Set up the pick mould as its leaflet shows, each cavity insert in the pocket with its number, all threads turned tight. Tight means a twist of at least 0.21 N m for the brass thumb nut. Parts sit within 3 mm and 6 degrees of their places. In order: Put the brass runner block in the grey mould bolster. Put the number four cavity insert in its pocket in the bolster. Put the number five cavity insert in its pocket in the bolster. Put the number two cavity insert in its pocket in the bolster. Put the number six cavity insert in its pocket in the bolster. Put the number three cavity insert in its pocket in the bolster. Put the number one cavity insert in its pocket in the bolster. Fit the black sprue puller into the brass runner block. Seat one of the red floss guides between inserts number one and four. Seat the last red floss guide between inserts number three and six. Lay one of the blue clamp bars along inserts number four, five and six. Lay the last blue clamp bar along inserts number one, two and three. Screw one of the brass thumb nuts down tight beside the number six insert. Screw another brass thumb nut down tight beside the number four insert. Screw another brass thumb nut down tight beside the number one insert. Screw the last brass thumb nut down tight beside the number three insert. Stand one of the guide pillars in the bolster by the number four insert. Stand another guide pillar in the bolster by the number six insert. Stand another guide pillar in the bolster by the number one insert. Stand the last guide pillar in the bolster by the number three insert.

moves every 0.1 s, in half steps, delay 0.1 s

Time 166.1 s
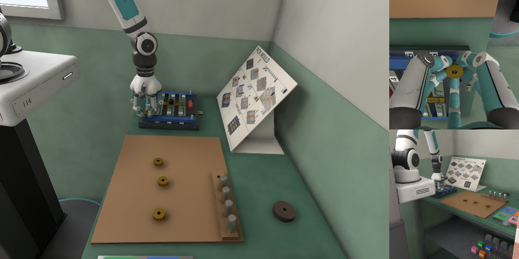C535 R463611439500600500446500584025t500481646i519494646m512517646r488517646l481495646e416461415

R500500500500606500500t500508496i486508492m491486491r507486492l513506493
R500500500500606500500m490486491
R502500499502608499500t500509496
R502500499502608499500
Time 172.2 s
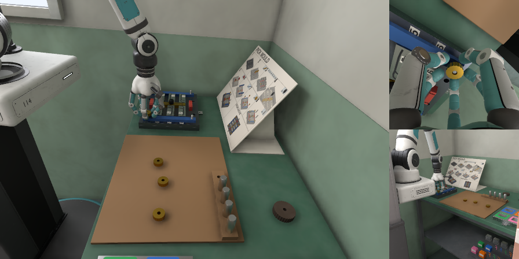C535 R463611440500600500403500524037t500474646i525492646m515521646r485521646l475492646e417462415

R499498498502418499500
R498498497500440500500
R498498497500468500500
hold
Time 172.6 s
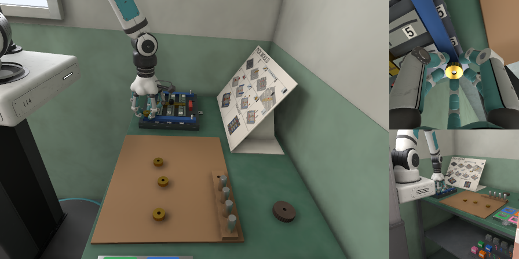C535 R463611440500600500404500471037t500474646i525492646m515521646r485521646l475492646e417461415

hold
R497498500500502500500
R497498500500504500500t500504500i496501500m498497500r502497500l503501500
R497498500500508500500m498496500
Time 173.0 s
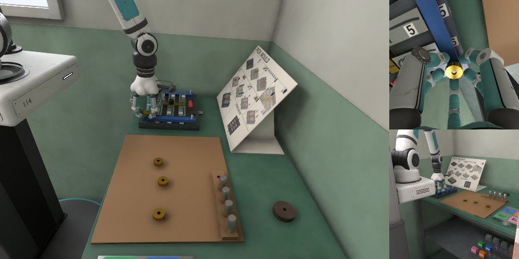C535 R463611440500600500405500470036t500474646i525492646m515521646r485521646l475492646e416461415

R497498500500516500500t500504500i496501500m497496500r502496500l504501500
R497498500500534500500t500504500i496501500m497496500r502496500l504501500
R499498498500556500500t500501500i499500500m499499500r500499500l501500500
R499498498500580500500t500504498i493503496m495494496r504494496l506502497
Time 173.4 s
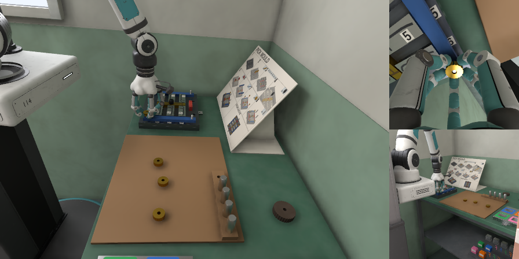C535 R463611440500600500401500489028t500479647i521493647m513518647r487518647l479493646e416461415

R499500498500598500500t500509495i486505492m491488492r508489492l513504493
R499500498500604500500t500511494i484506491m489486490r510486491l515505491
R499498498499604498500t500512493i482507489m488484488r511484489l517506489
R499496498499606498500t500515491i478509486m485481485r513481486l520507487
